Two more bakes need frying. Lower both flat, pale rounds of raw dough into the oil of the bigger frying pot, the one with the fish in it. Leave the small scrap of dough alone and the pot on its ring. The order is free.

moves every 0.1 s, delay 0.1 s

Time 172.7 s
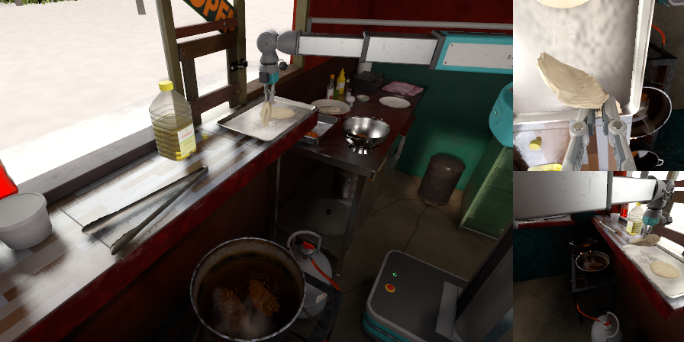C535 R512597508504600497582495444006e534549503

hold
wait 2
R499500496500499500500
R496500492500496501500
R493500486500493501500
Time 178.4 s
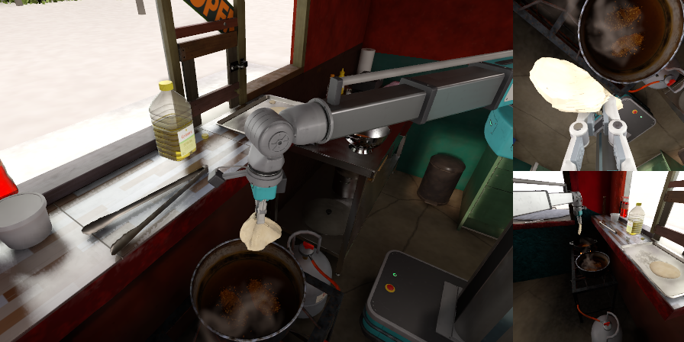C535 R503608363493600499482500598006e530561373

R500527500e499522499
R500527500e499522500
R500527500e500522500
R500528500e499522500
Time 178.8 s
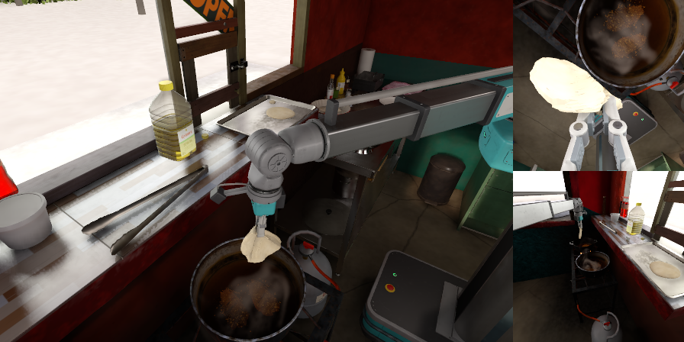C535 R503618363493600499482500598006e529570373

R500527500e500522500
R500528500e500522500
R500528500e500522500
R500528500e500522500
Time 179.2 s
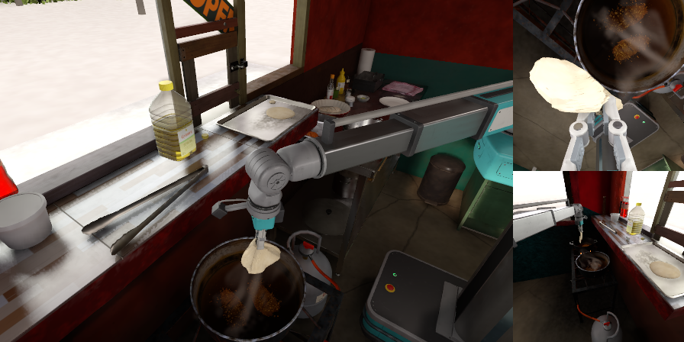C535 R503628363493600499482500598006e529580373

R501528500e500522500
R501528500e500522500
R500528500e500522500
R500529500e499522500
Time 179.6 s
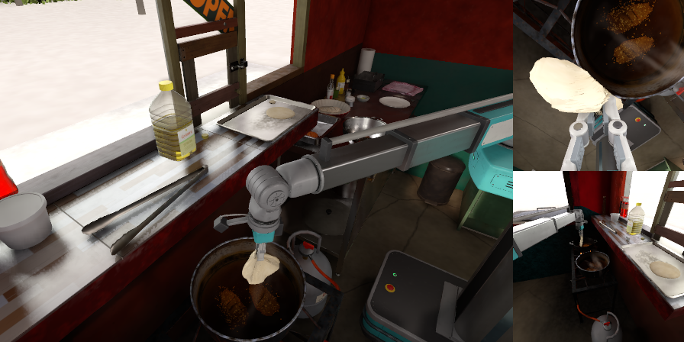C535 R503638363493600499482500598006e529591373

R500527500e500522500
R500528500e500522500
R500528500e500522500
R500529500e500522500
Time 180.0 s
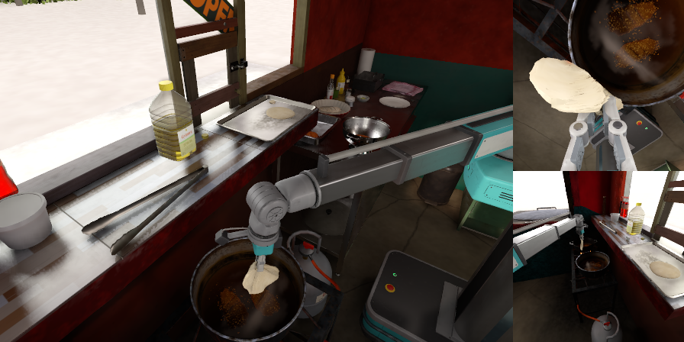C535 R503648363493600499482500598006e529601373

R500529500e500522500
R500527501e500522500
R500527501e500522500
R501527500e500522500
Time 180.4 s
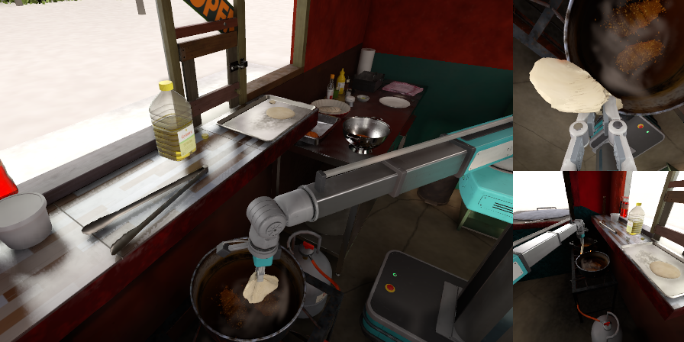C535 R503658363493600499482500598006e529611373

R501528500e500522499
R500528500e500522500
R500527500e499522500
R500528500e499522500
